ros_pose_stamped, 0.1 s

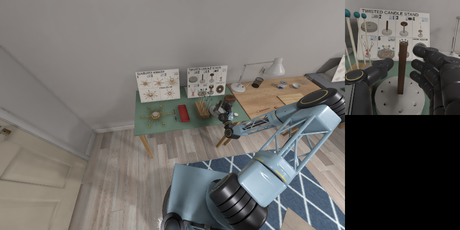R 767 -81 908, 97 24 1, 24 -97 1, 35, tips 0 -30 176, 30 28 178, 0 28 178, -30 28 178. Base. Camera 13 217 1671, 60 11 -79, 18 -98 0
pose: {position: {x: 0.7665, y: -0.0814, z: 0.9085}, orientation: {x: -0.698, y: -0.090, z: -0.705, w: 0.085}}
gripper: {position: 0.0354}
thumb: {thumb_x: 0.0000, thumb_y: -0.0303, thumb_z: 0.1757}
index: {index_x: 0.0303, index_y: 0.0285, index_z: 0.1783}
middle: {middle_x: 0.0000, middle_y: 0.0284, middle_z: 0.1778}
ring: {ring_x: -0.0303, ring_y: 0.0284, ring_z: 0.1779}
base: {forward: 0.0000, left: 0.0000, turn_left: 0.000}

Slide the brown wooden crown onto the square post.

pose: {position: {x: 0.7537, y: -0.0861, z: 0.9171}, orientation: {x: -0.707, y: -0.090, z: -0.696, w: 0.084}}
gripper: {position: 0.0399}
thumb: {thumb_x: 0.0000, thumb_y: -0.0330, thumb_z: 0.1757}
index: {index_x: 0.0303, index_y: 0.0303, index_z: 0.1782}
middle: {middle_x: 0.0000, middle_y: 0.0306, middle_z: 0.1778}
ring: {ring_x: -0.0303, ring_y: 0.0306, ring_z: 0.1779}
